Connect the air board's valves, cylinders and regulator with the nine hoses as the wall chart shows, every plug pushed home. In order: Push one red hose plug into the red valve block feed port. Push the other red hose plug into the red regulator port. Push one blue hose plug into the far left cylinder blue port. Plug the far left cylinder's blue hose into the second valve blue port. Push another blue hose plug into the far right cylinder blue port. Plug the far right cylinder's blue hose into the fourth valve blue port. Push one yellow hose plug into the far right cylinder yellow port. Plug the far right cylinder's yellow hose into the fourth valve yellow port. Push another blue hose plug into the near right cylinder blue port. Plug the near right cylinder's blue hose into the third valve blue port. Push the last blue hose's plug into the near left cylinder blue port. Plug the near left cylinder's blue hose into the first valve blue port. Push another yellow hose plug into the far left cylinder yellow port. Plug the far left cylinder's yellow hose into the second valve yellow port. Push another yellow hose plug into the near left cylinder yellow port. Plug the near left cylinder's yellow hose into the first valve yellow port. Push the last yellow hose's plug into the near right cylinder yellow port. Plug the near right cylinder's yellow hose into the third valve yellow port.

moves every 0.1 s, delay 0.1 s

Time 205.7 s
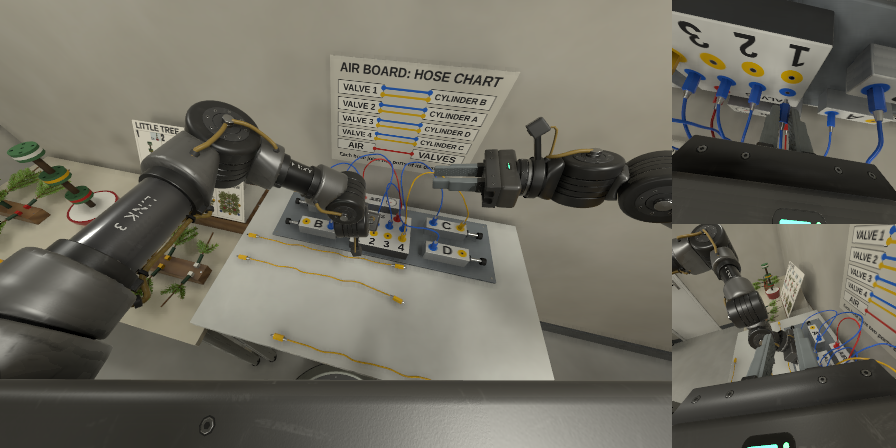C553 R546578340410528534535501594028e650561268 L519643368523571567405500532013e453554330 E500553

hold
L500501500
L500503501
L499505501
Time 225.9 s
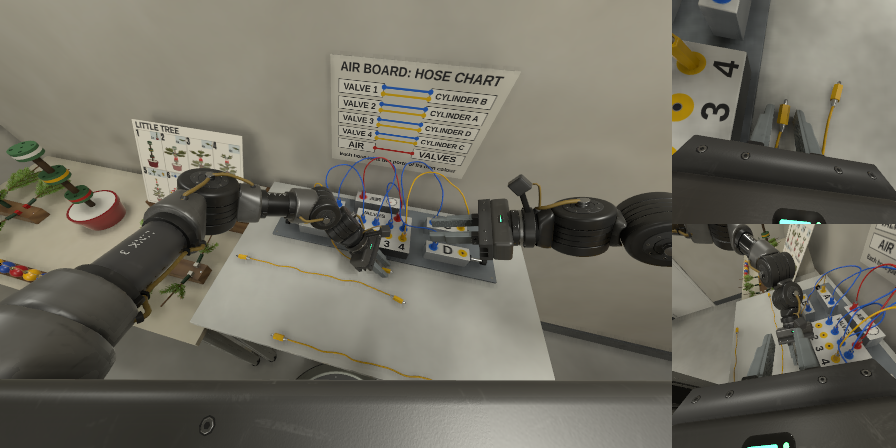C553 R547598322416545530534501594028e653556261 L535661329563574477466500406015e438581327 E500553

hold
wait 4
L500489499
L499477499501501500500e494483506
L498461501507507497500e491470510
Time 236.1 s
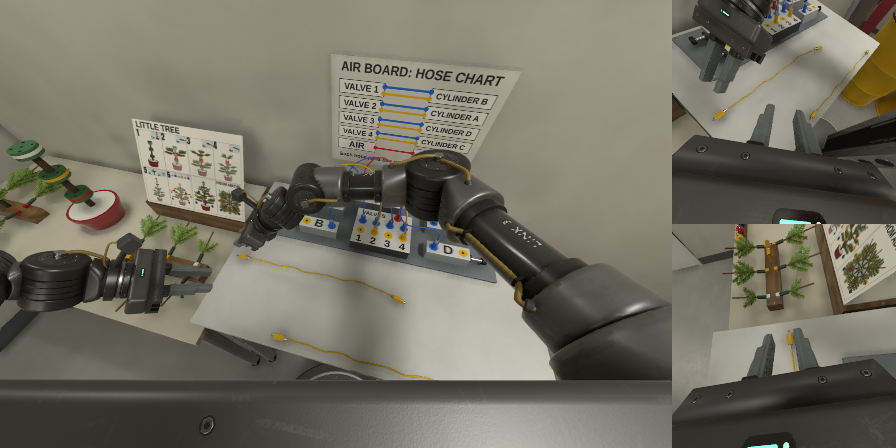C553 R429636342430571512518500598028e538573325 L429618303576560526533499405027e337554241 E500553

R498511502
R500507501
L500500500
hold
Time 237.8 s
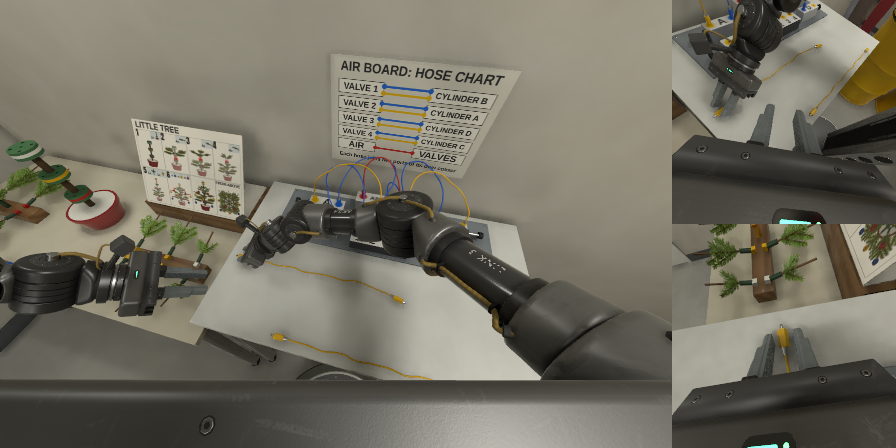C553 R426660343431571515521500598028e530588317 L428618303576560526532500405027e337554240 E500553

R500501500500500500472
R501500500
hold
hold
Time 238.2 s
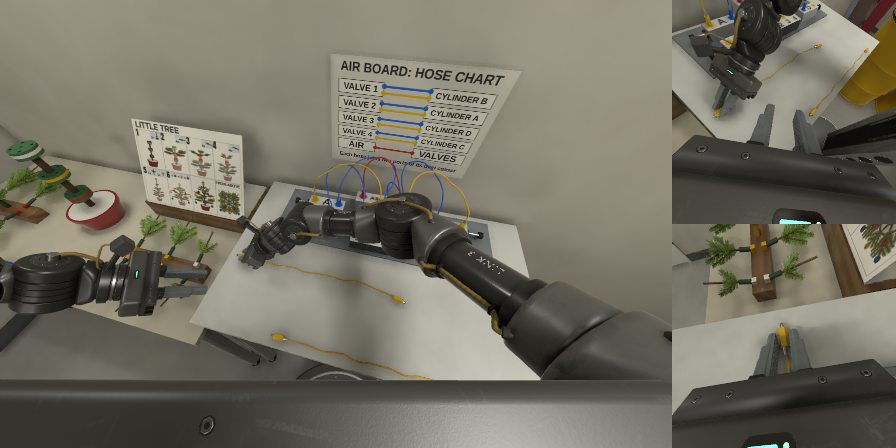C553 R425660343431571515521500598014e530588317 L428618303576560526532500405027e337554240 E500553

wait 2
R499489500e501491504
R497476500501500500500e501483508
R492460496506495499500e499471511
R487454490512488498500e495466510
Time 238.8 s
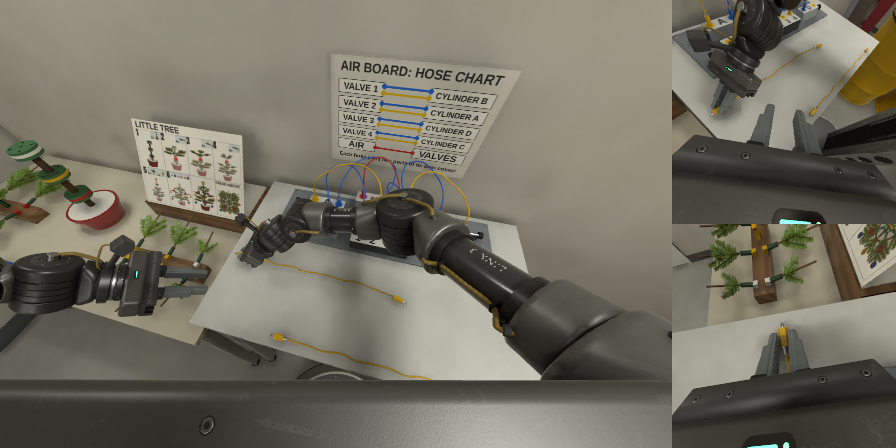C553 R425655342431571515521499598014e530583320 L428618303576560526532500405027e337554240 E500553

R481459480522479496500e487463507
R480472473530474495500e484466503
R494479474537473495500e493470505
R514479484541476495500
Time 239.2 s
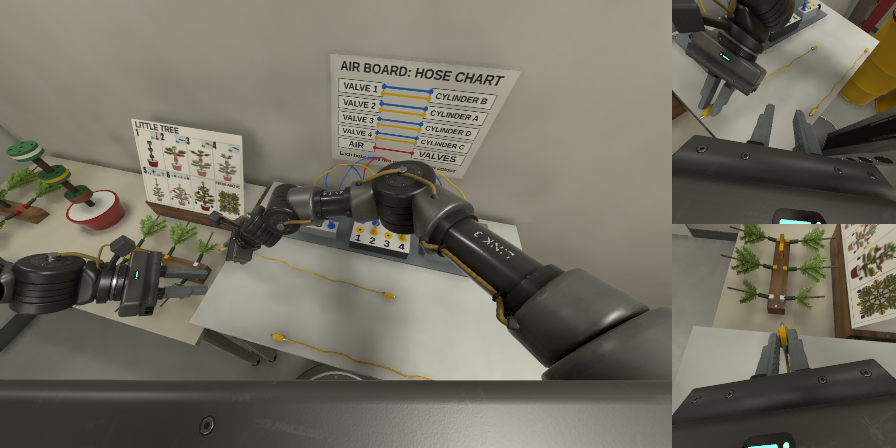C553 R418640335430570518492468594014e526569322 L428618303576560526532500405027e337554240 E500553

R532479497543481494500e522476513
R539480505544485492500e525483512
R541482511544489488500e522489509
R540482513543491483500e514486506
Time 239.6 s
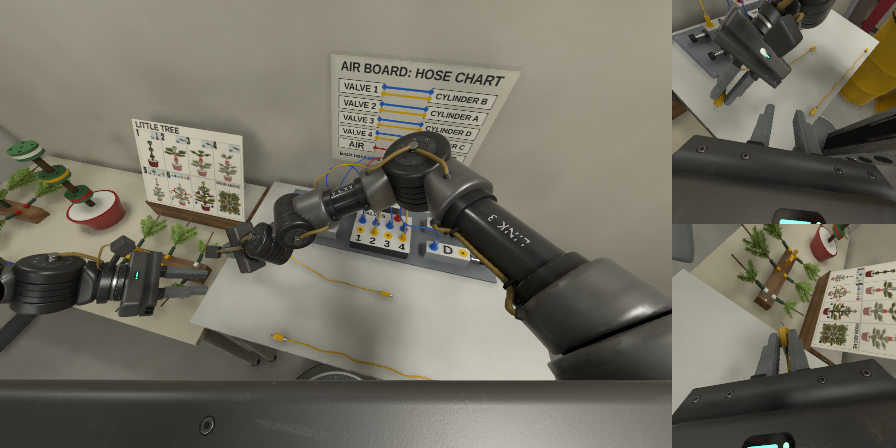C553 R429633333430560539467425557014e534561326 L428619303575560526532500405027e337554240 E500553

R541483514541492476500e505482504
R542483514538493471500e500487501
R542486514533494467500
R542487515529495464500
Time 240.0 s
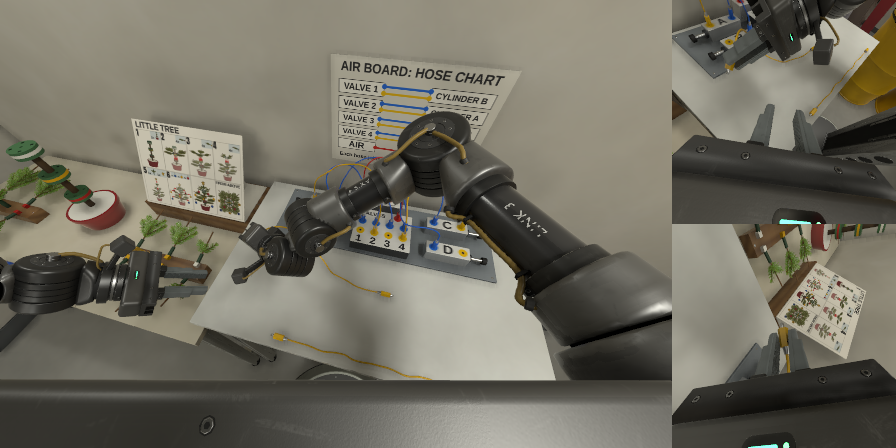C553 R446626338443554562437423509014e536556327 L428619303576560526532500405027e337554240 E500553

R541488517525494461500e468482490
R542489520520495457500e460467484
R546493530511499456500e462449483
R548499539503505458500e474454485
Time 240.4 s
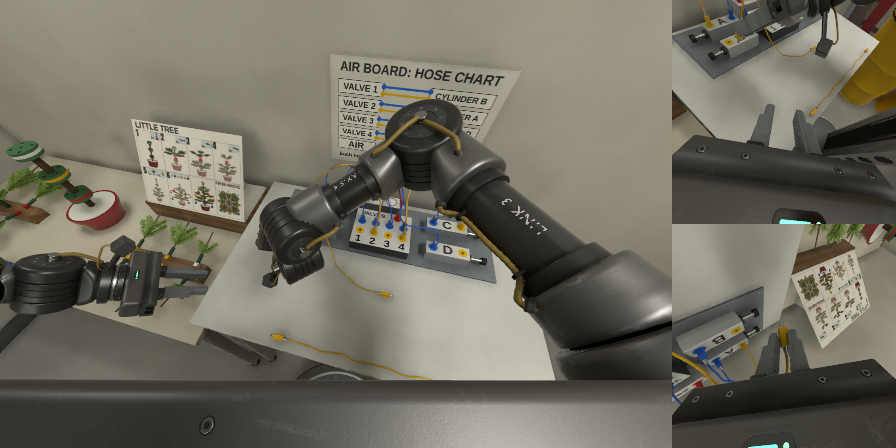C553 R462622344466557575407466483014e524544323 L428618303576560526532500405027e337554240 E500553

R537513548495511470500e491483494
R520529551490514485500e501519503
R508538543492512495500e504536505
R502537532e507541505 L500500501499500500500
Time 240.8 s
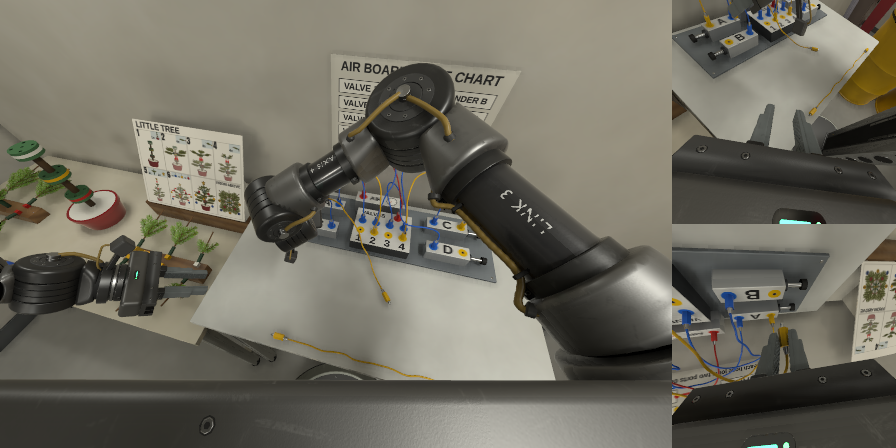C553 R474628362497569573400500497014e523545323 L428618303575560526532500405027e337554240 E500553

R500530516e509537505
R501524508e510531504
R501516503e506521501 L501499499
R501510503
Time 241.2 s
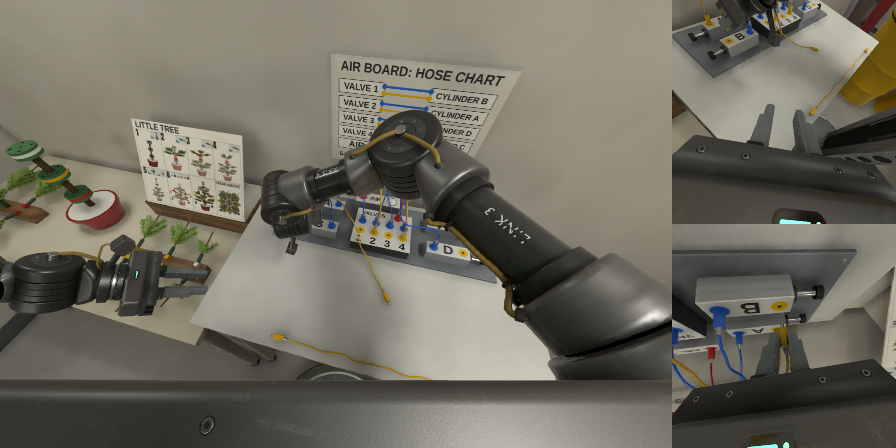C553 R474639369500570571400500499014e526557324 L428619303576561525532499405027e337554241 E500553

R500505502
hold
hold
hold
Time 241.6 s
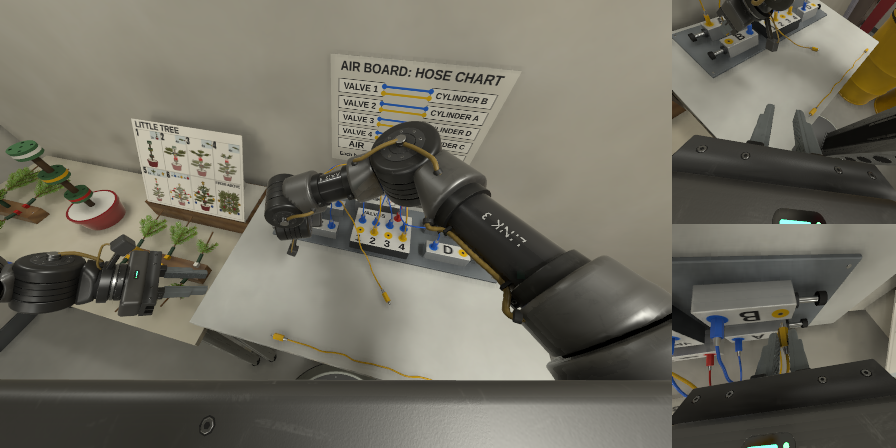C553 R474641370500570572400500500014e526558324 L428618303576561525532499405027e337554241 E500553

R500501499
R499503498
R499505498e502509500
R499506498e504513500
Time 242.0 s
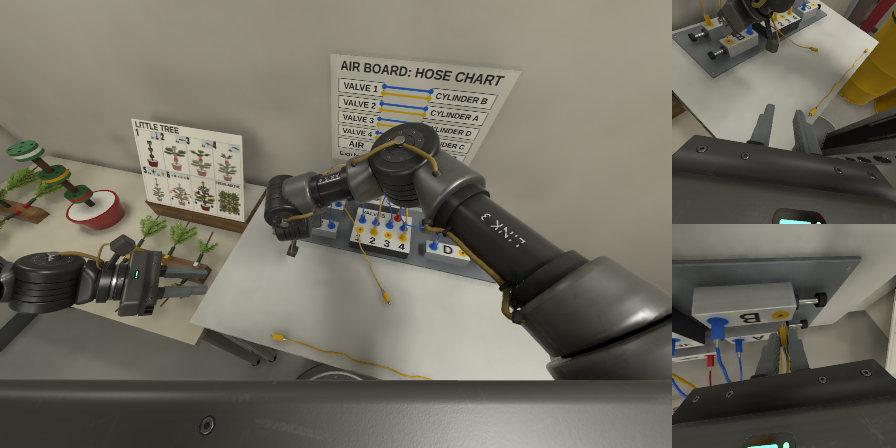C553 R474642369500570571400500500014e526560323 L428618303576561525532499405027e337554241 E500553

R501506500e505513500
R500506500
R500505500
R499505499
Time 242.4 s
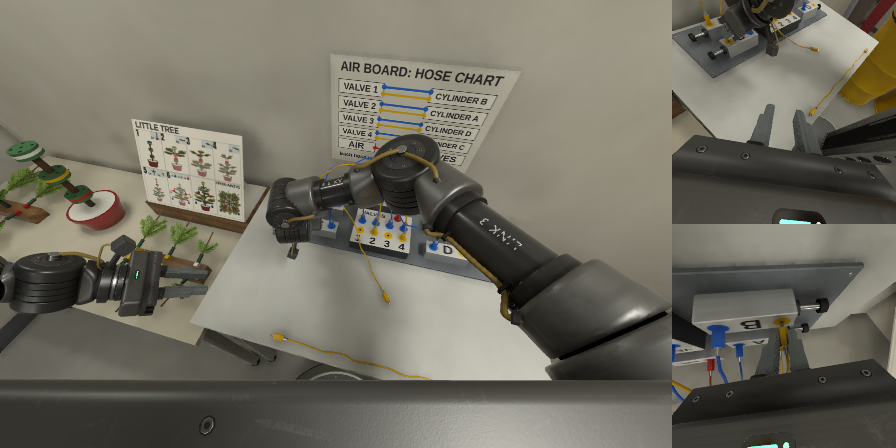C553 R474645369500570572400500500014e527564323 L428619303575561525532499405027e337554241 E500553

R500506499e503508500
R500507500e505512500
R500509500e505512500
R500509500e502509499
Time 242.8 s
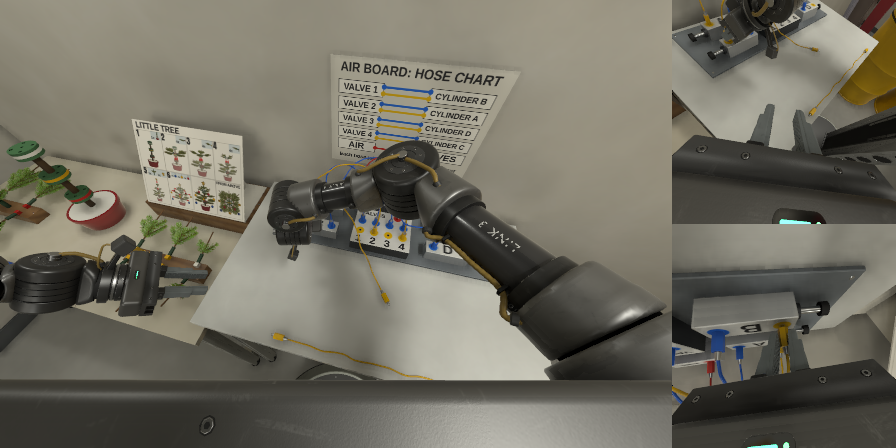C553 R474646369500569572400500500014e528567324 L428619303575561525532499405027e337554241 E500553

R500511500
R500511500498500500500
R500501501500500500500
R500501500498500500500
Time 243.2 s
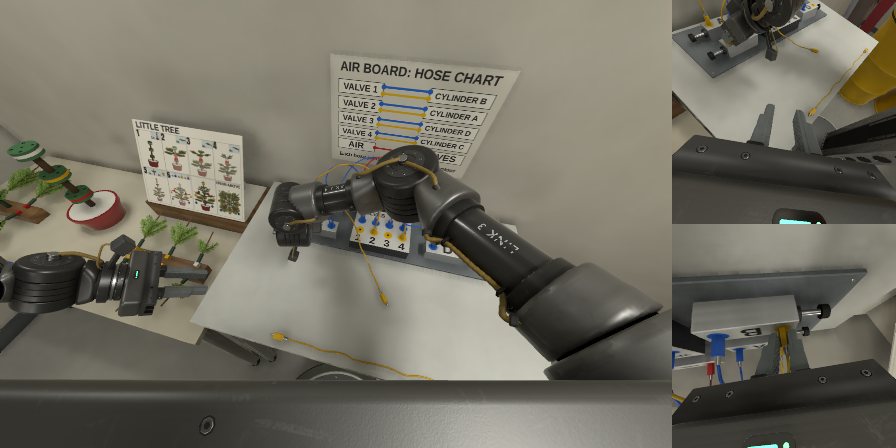C553 R474647370500568573400500500014e528568324 L428618303575561525532499405027e337554241 E500553

R500501500498500500500
hold
hold
hold
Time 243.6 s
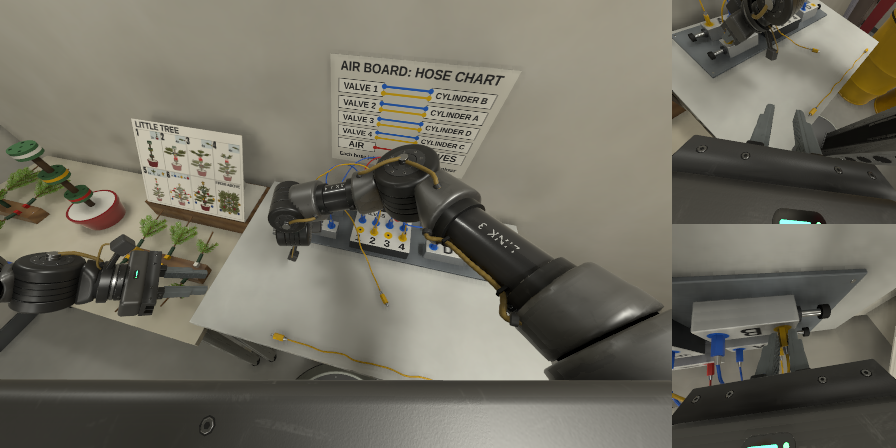C553 R474647369500569572400500500014e528568323 L428618303575561525532499405027e337554241 E500553

R500500500498500500500
R500499500
R500498500
hold
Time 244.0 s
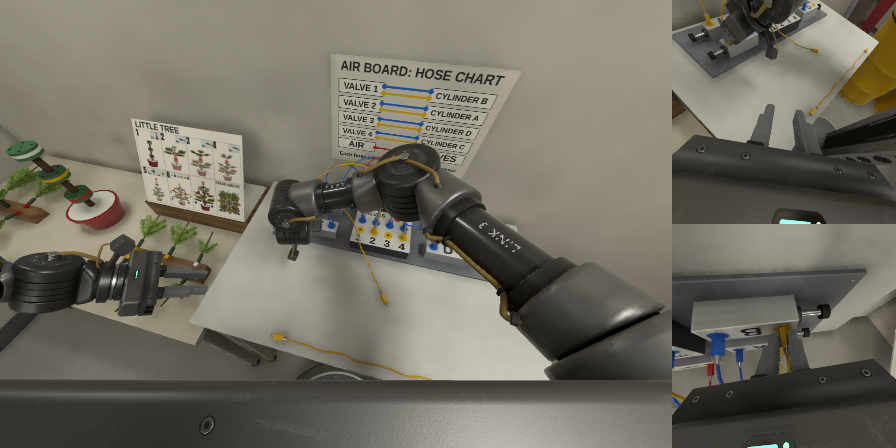C553 R474647369500570571400500500014e528567323 L428618303576561525532499405027e337554240 E500553

hold
R500498499501500500514
R500498499501500500511
hold
hold
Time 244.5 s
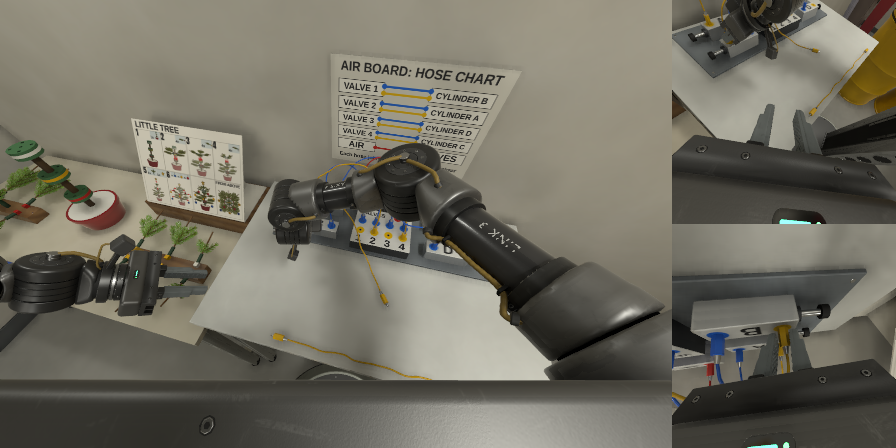C553 R474646369500570571400500500025e528567323 L428618303576561525532499405027e337554240 E500553

R500496496
R500487490
R500474480500499500500
R500462470500498500500e493468502
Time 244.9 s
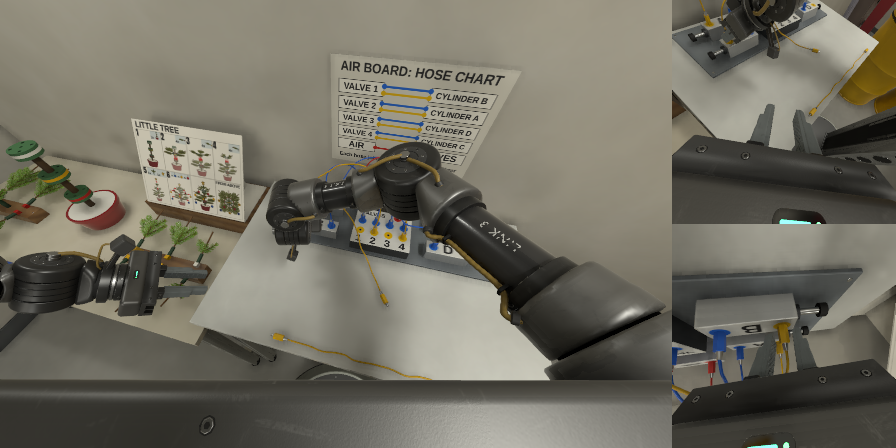C553 R474643366500570571400500500025e528565323 L428618303576561525532499405027e337554240 E500553

R499452461502494501500e487447500
R499446455504488501500e485426495
R509448454504487508500e496418494
R525455460501493520500e510419493
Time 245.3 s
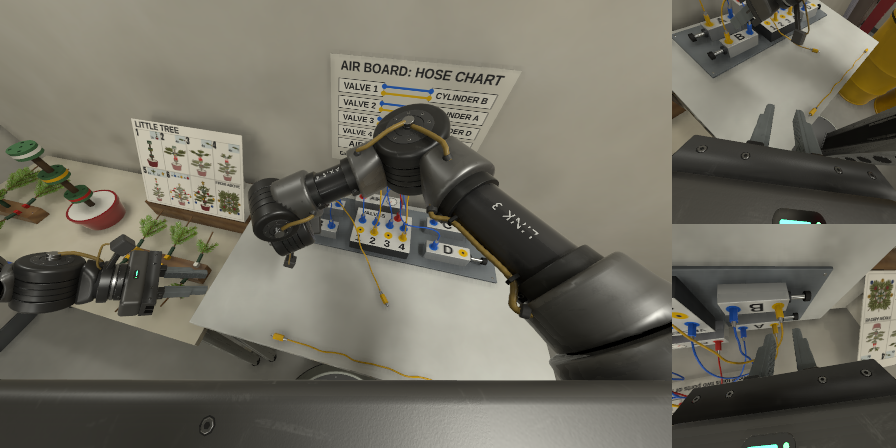C553 R473625351490567573401498488025e524540323 L428618303576560525532499405027e337554241 E500553

R539466468496503532503e527437498
R543477477490512538500e542465507
R541485483484516541500e560490515 L507501501
R538488487481517542500 L516502503500501500500
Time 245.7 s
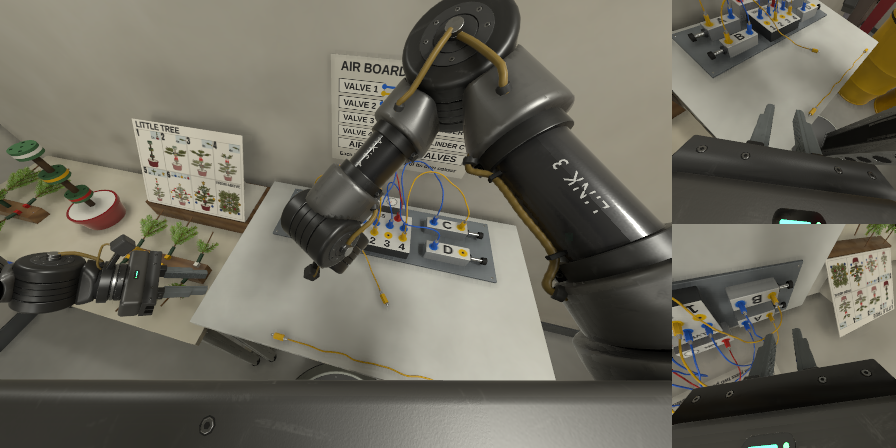C553 R486612340466562571410457495028e538524325 L428618303576560525532499405027e337554241 E500553

R536490488479516540500e608523519 L528503503500504501500
R534492490479514535500e629548511 L537504504500507501500
R532493491480513532500e638574493 L543504504500510502500
R533493491478512531500e638589470 L551505504499518503500
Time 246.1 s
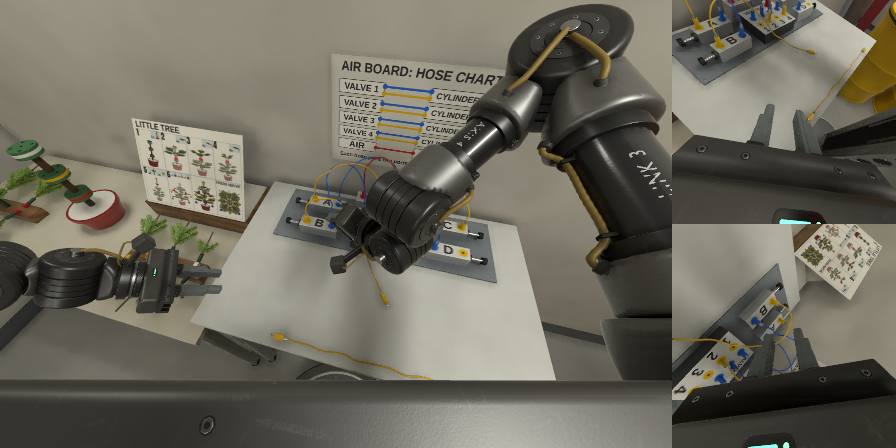C553 R499608335450558564443422527028e583538328 L439620304576561520526499404027e340553259 E500553

R534492491476512532500e627585448 L559506503500527504500
R537490490472512533500 L565508503500535505500
R538489490469512534500 L568508503501538506500e573488607
R539489489466511534500 L570508503502541506500e589485601
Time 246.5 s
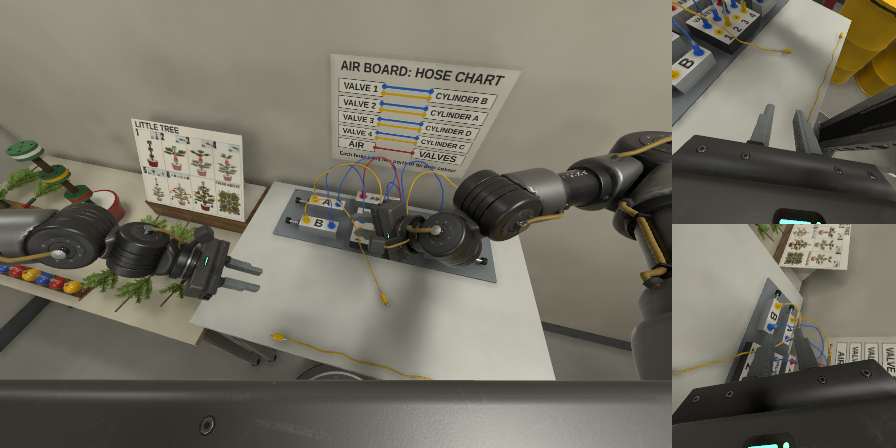C553 R512606331436555555485422560028e624562307 L462622305575565492490499401027e359550298 E500553

R539490489464511532500 L570509502503541506500e602487586
R540490488462511529500 L569509503503541506500e611488570
R541490488460511526500 L568508504504540505500e616486554
R542490488464509522500 L567508506504540504500e622485538
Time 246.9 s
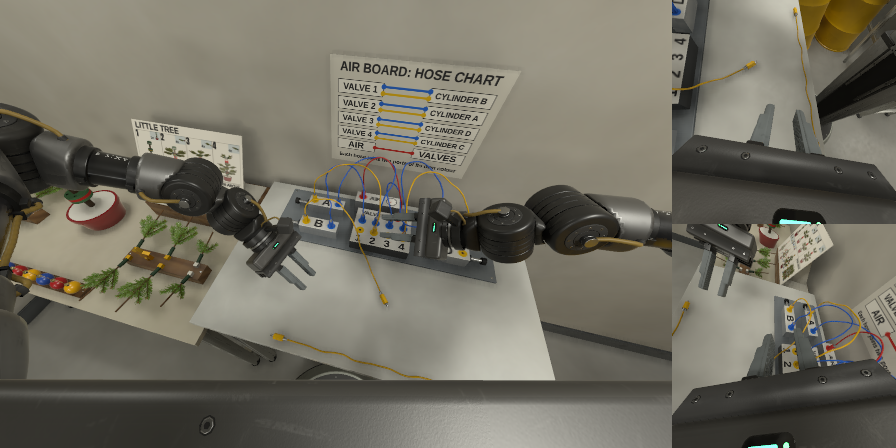C553 R527602327423549541522461589028e644561282 L488626306555572457439500421027e400545327 E500553

R542490490471507516500 L567508506505539503500
R536492491481505510500 L566510506505534503500
R527494493489503505500 L564512506504526502500
R517497495 L553515505503515501500
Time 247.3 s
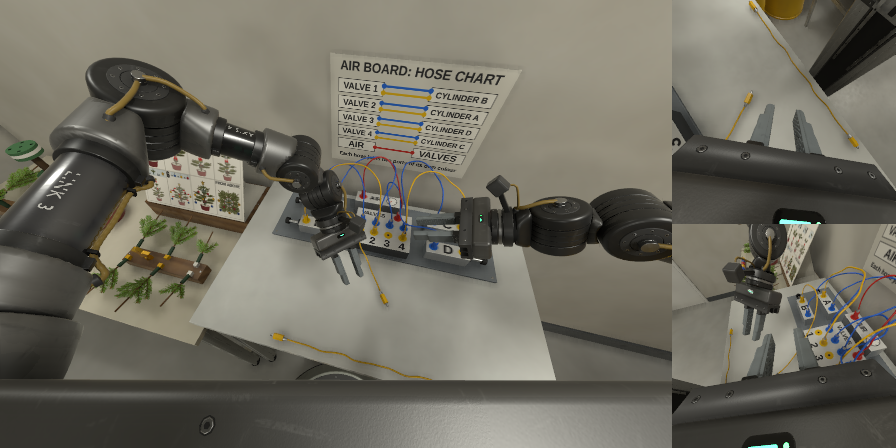C553 R542598323417545532535499594028e652557265 L514629309526576441409500459027e445541331 E500553

R509498498 L541519504502507500500
R504499499 L525521502
L513520500
L505516499
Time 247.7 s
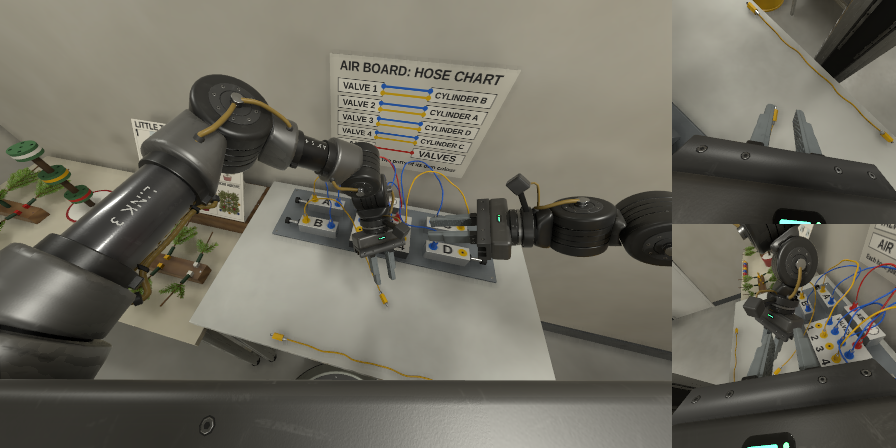C553 R546598322416545531535501594028e653556261 L529636310520577440405500469027e462547327 E500553

L502511499
L500506499
hold
L499500500
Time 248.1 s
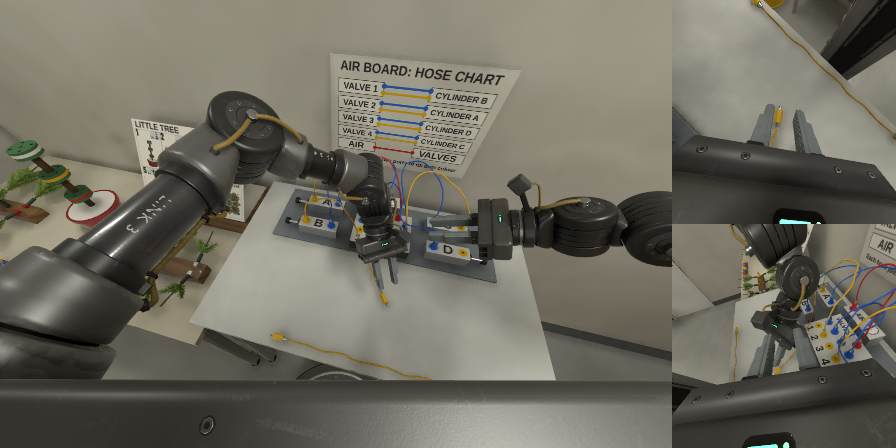C553 R546598322416545531535501594028e653556261 L530640309520578440405500468027e463550327 E500553

hold
hold
L500508499499500500500
L501518498
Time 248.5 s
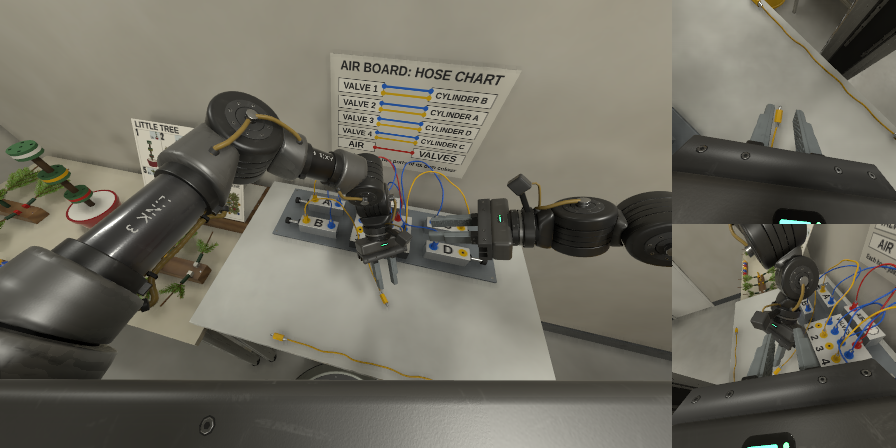C553 R546598322416545531535501594028e653556261 L530641309520578440405500468027e463550327 E500553

L501527497497499499500
L501531497496498498500
L501532497
L501528497498499499500
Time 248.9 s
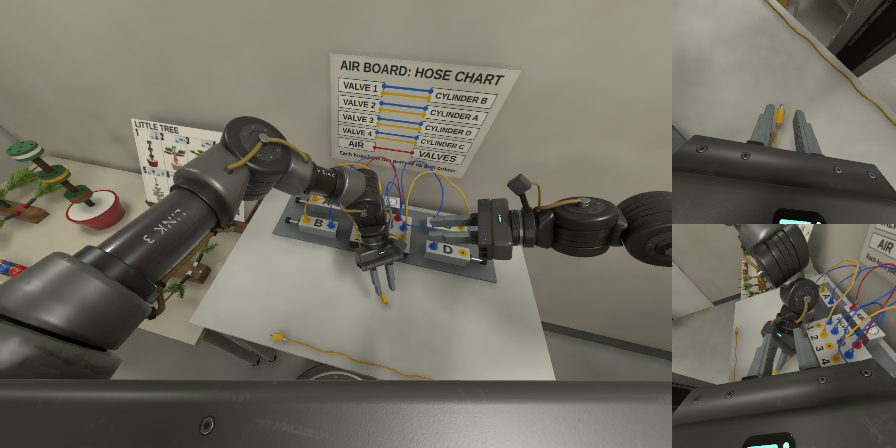C553 R546598322416545531535501594028e653556261 L530652308522574437406500466027e465561326 E500553

L501522498
L500517498
L500511499
L499507500e501508498
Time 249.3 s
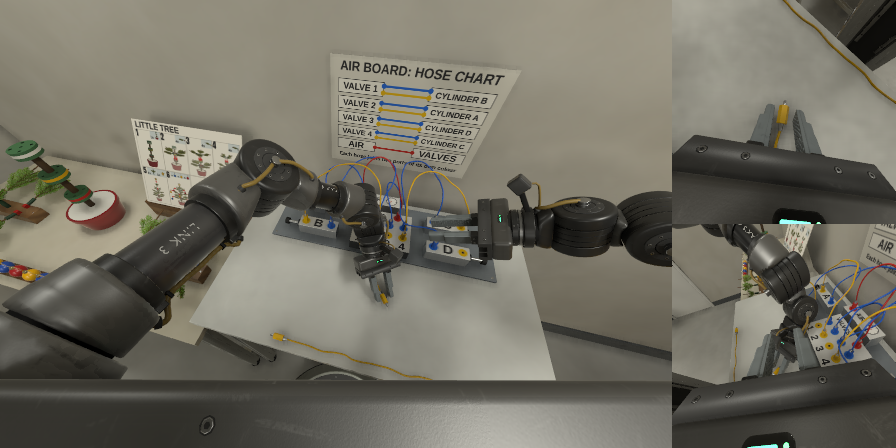C553 R546598322416545531535501594028e653556261 L530659308523574436406500466027e467567324 E500553

Le500507499
L500501500500500500472
hold
hold
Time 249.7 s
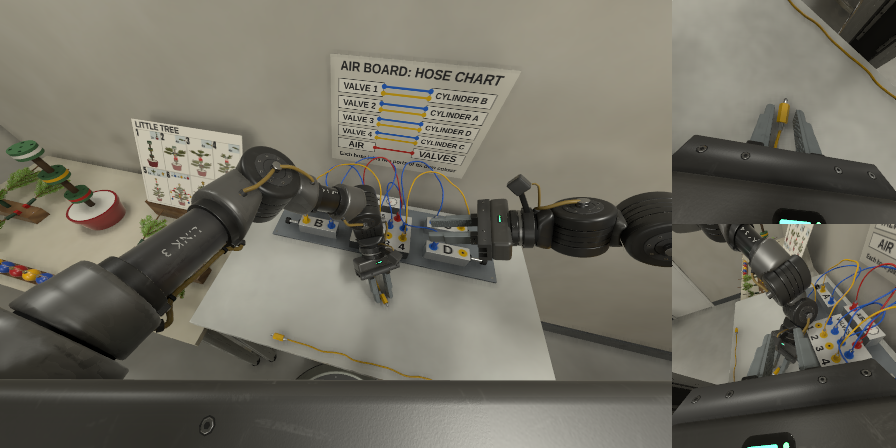C553 R546598322416545531535501594028e653556261 L530660308523574437406500466018e467569324 E500553

hold
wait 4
L500489500
L499476500501501500500
L497460503503506495500
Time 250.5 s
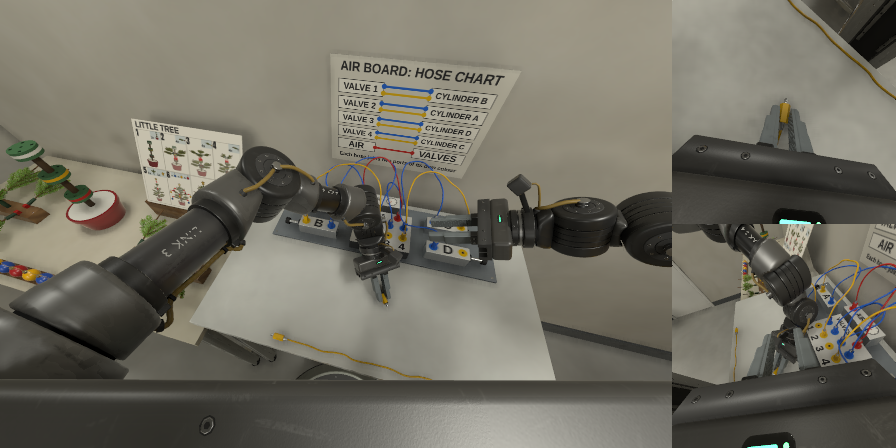C553 R546598322416545531535501594028e653556261 L530658308523574437406500466013e465566325 E500553

L494452504505514488500
L490451507507523478500
L488457509509528471500
L487462512510526464500
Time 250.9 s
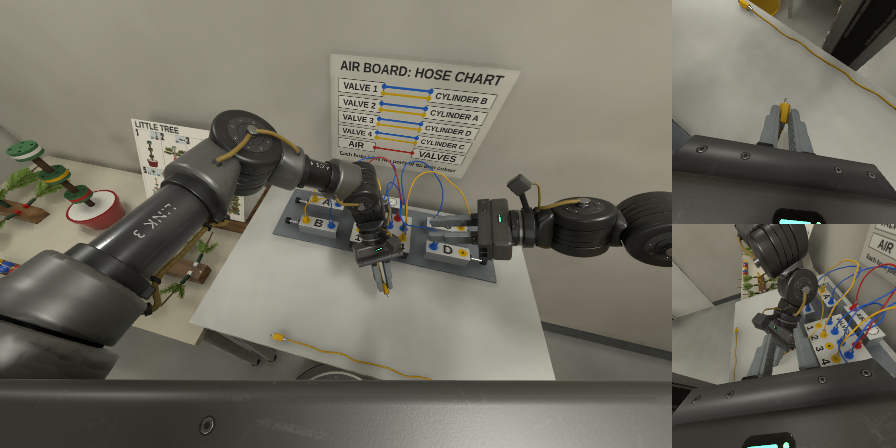C553 R546598322416545531535501594028e653556261 L528641310524574438403521487013e457551329 E500553

L488464513511520460500
L487466516515511458500
L486466518519503458500
L485468521525497461500
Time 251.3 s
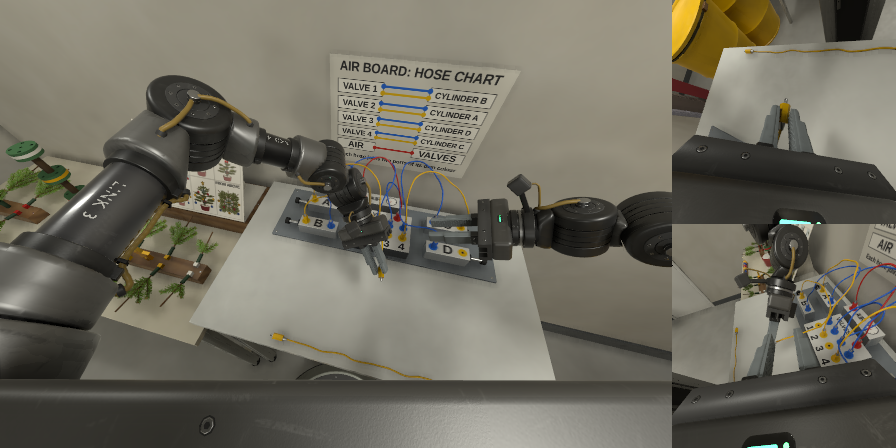C553 R546598322416545531535501594028e653556261 L523627315547567443427566517013e432546332 E500553

L484470522530494465500
L484472524537492472500e434494488
L484473527541491479500e448489487
L484477531544491487500e462486488
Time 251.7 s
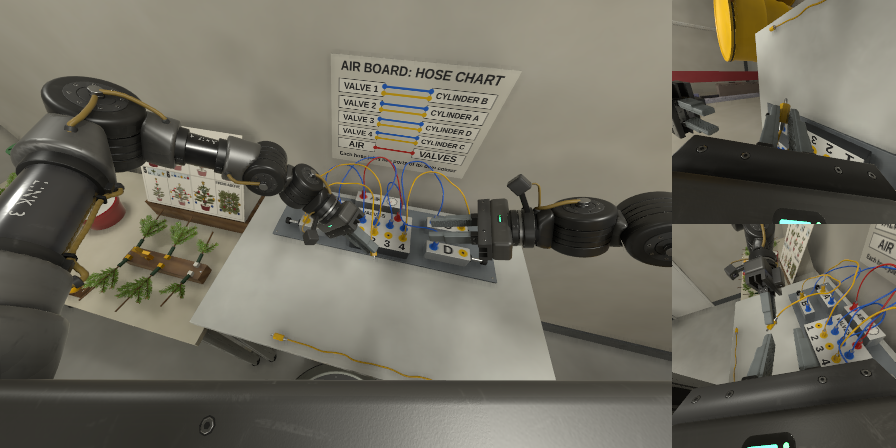C553 R546598322416545531535501594028e653556261 L517615324578557475458578546013e406543329 E500553

L484482535546491495500
L488493540546490504500
R500499501 L495503543543488513500
L502520544535481521500
